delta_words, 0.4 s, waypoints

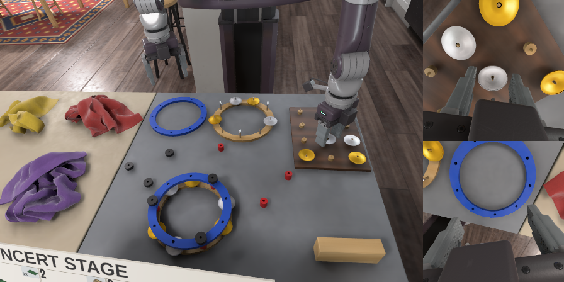R -181 441 734, 1 100 0, -95 1 -30, 94. L 272 558 533, 0 100 0, -86 0 -51, 49. Base. Camera 592, -7 71 70, 99 10 0

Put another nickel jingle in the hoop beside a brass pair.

R right 0 L right 1 down 3 away 1 tipaway 0 B500500500
